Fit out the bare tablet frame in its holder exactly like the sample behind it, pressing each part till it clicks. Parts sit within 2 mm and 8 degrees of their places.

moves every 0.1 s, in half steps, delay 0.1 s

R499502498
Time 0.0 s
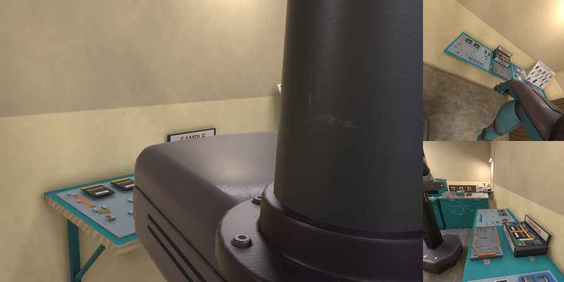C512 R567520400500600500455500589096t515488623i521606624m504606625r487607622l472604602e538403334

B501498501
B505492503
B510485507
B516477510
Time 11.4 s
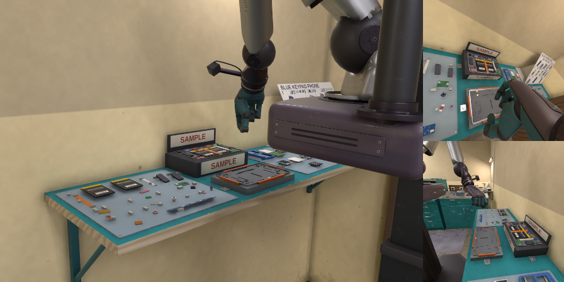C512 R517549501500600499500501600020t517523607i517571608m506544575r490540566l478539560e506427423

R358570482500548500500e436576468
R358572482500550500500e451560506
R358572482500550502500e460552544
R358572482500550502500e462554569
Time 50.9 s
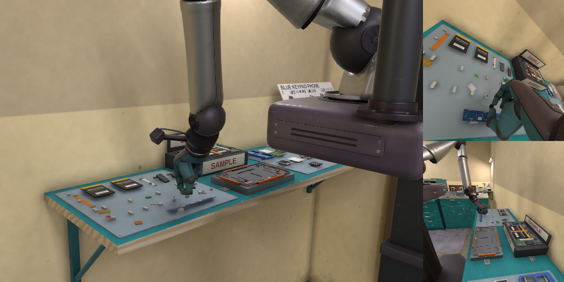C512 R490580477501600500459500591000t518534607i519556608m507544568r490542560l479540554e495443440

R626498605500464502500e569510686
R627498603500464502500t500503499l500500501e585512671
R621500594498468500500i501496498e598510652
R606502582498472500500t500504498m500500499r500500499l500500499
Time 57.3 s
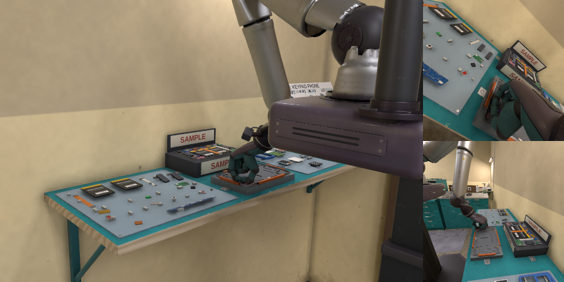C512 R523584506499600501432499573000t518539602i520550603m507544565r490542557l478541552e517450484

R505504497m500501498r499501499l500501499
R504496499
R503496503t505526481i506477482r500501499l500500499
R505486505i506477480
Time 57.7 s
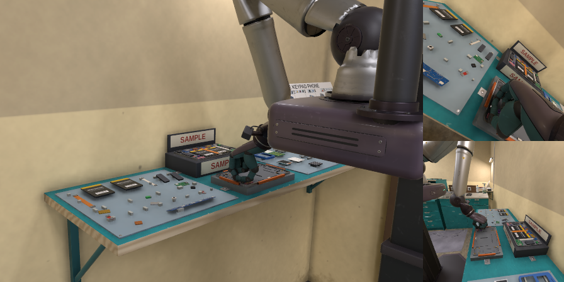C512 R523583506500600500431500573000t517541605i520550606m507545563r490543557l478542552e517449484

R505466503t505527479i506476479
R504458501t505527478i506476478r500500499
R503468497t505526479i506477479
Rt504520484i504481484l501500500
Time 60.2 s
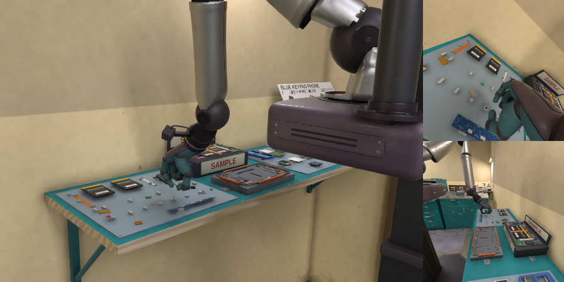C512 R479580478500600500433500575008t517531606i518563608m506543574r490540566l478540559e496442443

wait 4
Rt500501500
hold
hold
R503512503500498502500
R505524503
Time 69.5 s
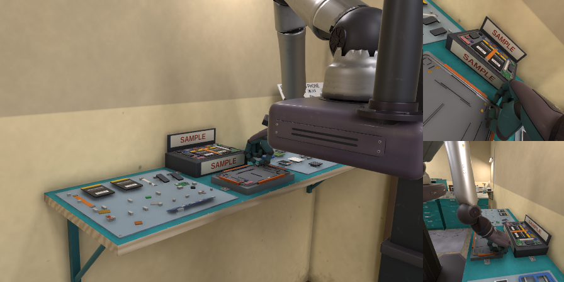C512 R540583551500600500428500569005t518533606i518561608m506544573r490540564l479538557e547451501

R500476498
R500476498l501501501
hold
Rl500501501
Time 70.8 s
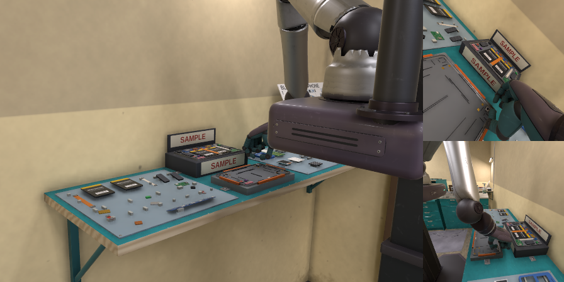C512 R540579551500600500412500548006t518532606i518562608m506544574r490540566l478539559e549451501

R501502496500422500500
R499502496500422500500
R499502496498422500500
R499502496498422500500
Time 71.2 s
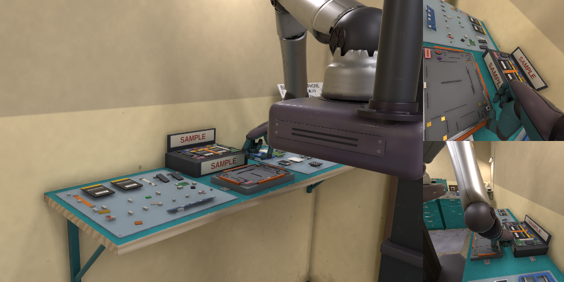C512 R540579551500600501400500499006t518532606i518562608m506544574r490540566l478539559e548459504

R499504496498422500500
R499502496500422500500
R499502498500424500500
R499502498500430500500
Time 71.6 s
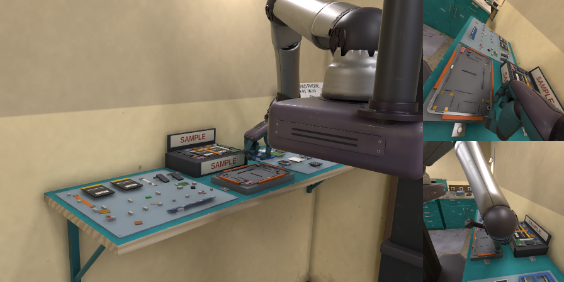C512 R540580551500600500411500454006t518532606i518562608m506544574r490540566l478539559e546467506

R499504498500438500500
R499506496500454500500
R499506498500470500500
R501508496500484500500
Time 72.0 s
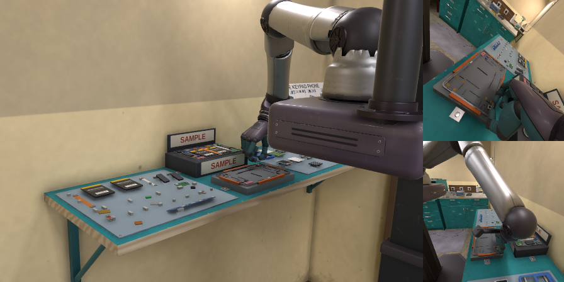C512 R539581550500600500432500427006t518532606i518562608m506544574r490540566l478539559e544473507

R500510498
R500512498
R500510498
R500506498
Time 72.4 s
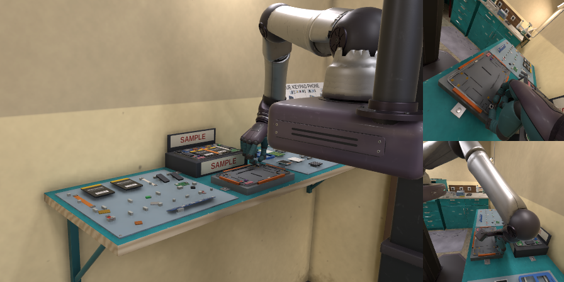C512 R540583550500600500435500424006t518532606i518562608m506544574r490540566l478539559e544475507

hold
hold
hold
Rt500505500i500495500
hold
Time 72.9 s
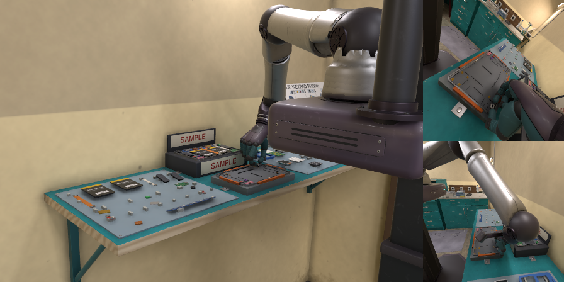C512 R540583550500600500435500424005t518532606i518561608m506544574r490540566l478539559e544476507

Ri500495500
Ri501495500
Ri501495500
Rt500497500i500499500
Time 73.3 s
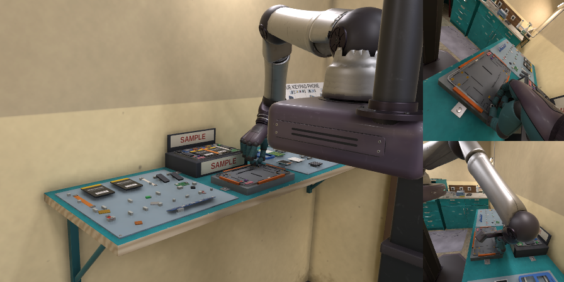C512 R539583550500600500435500424000t518536606i519556608m506544574r490540566l478539559e544476507

Rt500500498i500498498m500500499r500500499l501500499
Rm500500497r500500497l501500497
R500498498500504500500t500503499i500497498
R500498498500512500500m500500497r500500497
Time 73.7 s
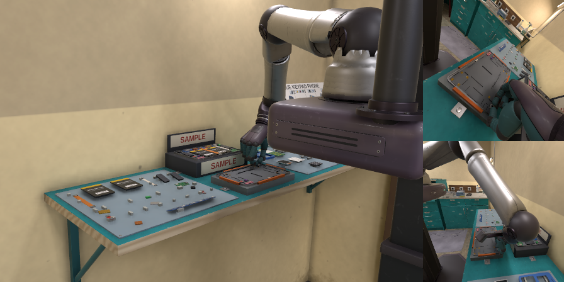C512 R539583550500600500435500424000t518535605i519555607m506544572r490540564l479539557e544476507

R502498499500516500500t500501500i500498499m500500497r500500497l500501498
R502498499500518500500m500500497r500501498e512488501
R502498499500514500500
R502498499500510500500r500501499
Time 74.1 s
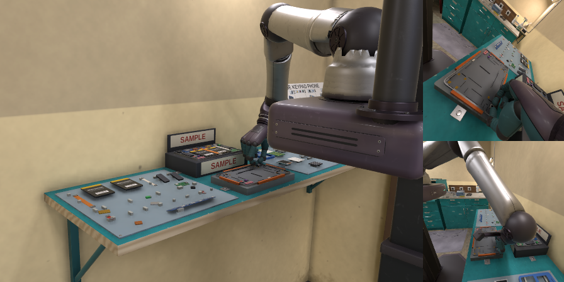C512 R539583550500600500428500431000t517536606i519555608m507544568r490540561l479540555e545474508

Ri500497499
hold
Rt500501500
hold
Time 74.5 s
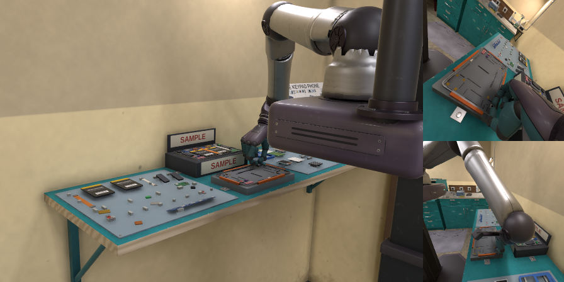C512 R540583550500600500427500432000t517536606i519555608m507544568r490541561l479540555e545473508

hold
Ri500499499
Rt500500499i500499500
Rt500498500i500502500
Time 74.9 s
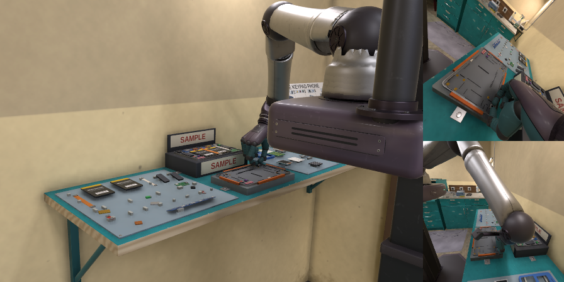C512 R540583550500600500427500432000t517536606i519555608m507544568r490541561l479540555e545473508

Rt500495500i499504500
Rt500497501
Ri499504500m500500502r500500501l500500501
Rr500500502l500500502
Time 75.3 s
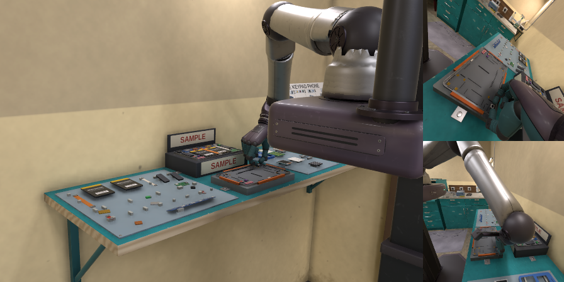C512 R540583551500600500427500432004t517532606i518559608m507544568r490541561l479540555e545474508

Ri500502500m500500502
R499496498
R499490498m500500501
R499482498m500500501r500500501l500499501
R500474498m500500502r500500502
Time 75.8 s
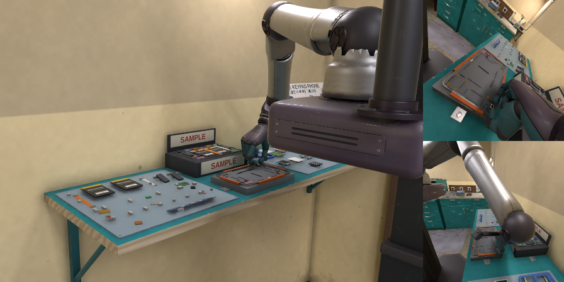C512 R540582550500600500427500432005t517533606i518561608m507544570r490541563l478540557e545473507

R500474498m500500503l500500501
Rr500500502l501500502
hold
hold
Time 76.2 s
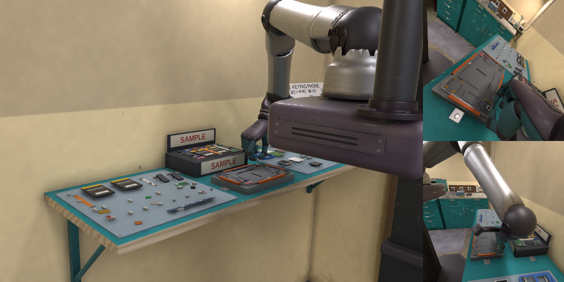C512 R540579550500600500427500432005t517533606i518561608m507544573r490541565l479539559e545470507

Rm500500501
hold
Rt500499500
R500502498502504500500
R500506498502510500500
R502510499502514500500
R502510499500512500500
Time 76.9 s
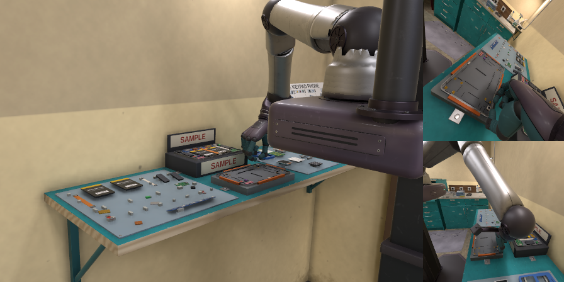C512 R540580551500600500424500435006t517532606i518561608m507543574r490541566l479539559e545470507

R500512498500508500500
R500514498
R500512498
R500510498
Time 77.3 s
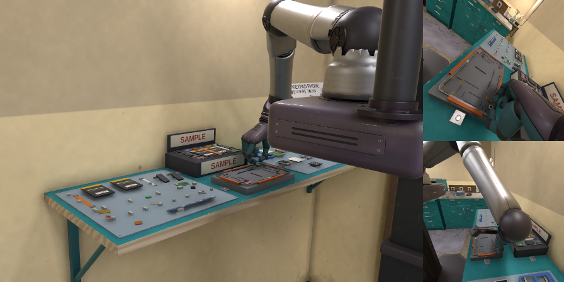C512 R540582551500600500421500438006t517532606i518561608m507543574r490541566l479539559e546472507

hold
hold
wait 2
Rt500505500i500495500
hold
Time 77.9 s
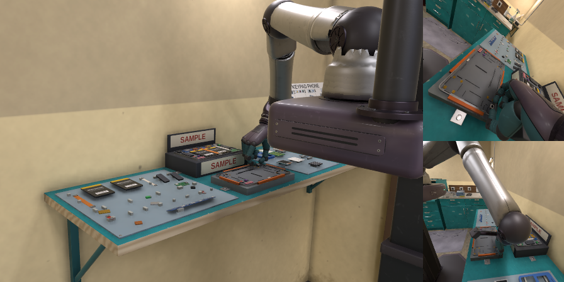C512 R540583551500600500421500438005t517532606i518561608m507543574r490541566l479539559e546472507

Ri500494500
Ri501494500
Rt500501500i501494499
Rt500498500i500498499
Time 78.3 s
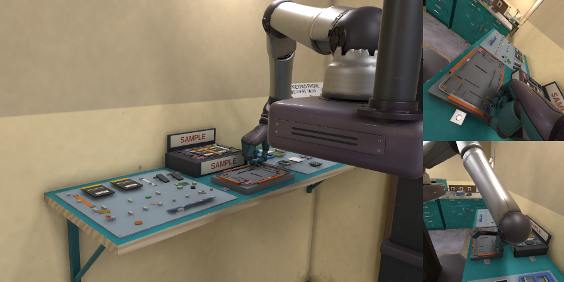C512 R539583551500600500421500438000t517536607i519555609m507543574r490541566l479539559e546472507

Rt501501498i501497497m500500498r500500498l500500498
Rm500500497r500500497
R502500499500498500500t501503499i501496498m500500497l500500497
R503498497500492500500t500503499m500500497r500500497
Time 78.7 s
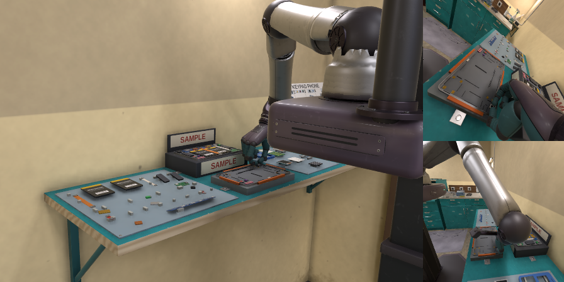C512 R539583551500600500422500438000t518535606i519555608m507544572r490541563l479539557e545472507

R501498496500488500500m500500497r500500497l500500498
R501498496500486500500m500500497l500501498
R500500498500488500500m500500497r500501498
Rl500501498
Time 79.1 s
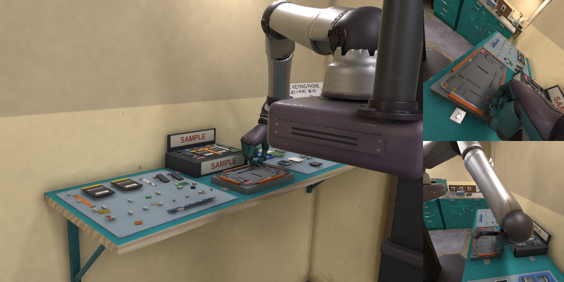C512 R539583550500600500426500433000t517536606i519555608m507544568r490541560l478540555e545473507

hold
hold
Rt500502499i500497498
Rt500501500i500499500
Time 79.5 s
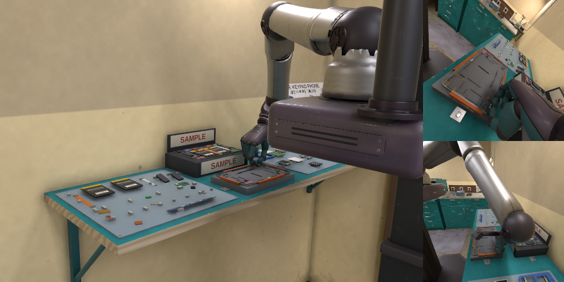C512 R539583550500600500427500431000t517536606i519555608m507544567r490542560l478541553e545474507

Rt500499500i500501500
Rt500496500i500503500
Ri500504500
Rt500499500
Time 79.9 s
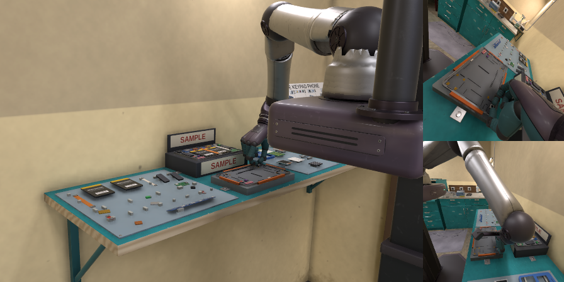C512 R540583550500600500427500432003t517533606i519557608m507544567r490542560l478541553e545474508

R500498498
R500492498i500502500
R500486498
R500478498i499503500m500500502r500500502l500500502
R499472498i499502500m500500504r500498503l501498503
